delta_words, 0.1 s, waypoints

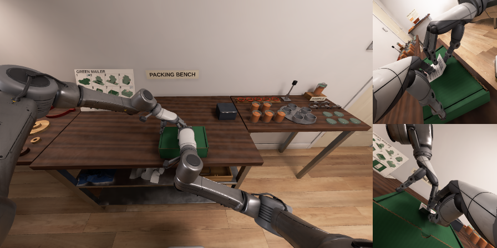R -13 489 462, -2 74 67, -3 -67 74, 17, tips 15 32 135, 25 65 136, 6 65 135, -11 66 131. L -75 510 511, 4 100 1, -100 4 -4, 104, tips 9 11 133, 25 -112 135, 7 -114 135, -11 -113 132. Base. Camera 1387, 0 66 75, 100 0 0

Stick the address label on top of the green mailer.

R up 2 near 2 tipaway 0 close 3t501503499i500500500m500500500r500500500 L left 1 down 11 near 1 tipnear 1 close 10t501489503i500498499m499503501r500500500 B500500500
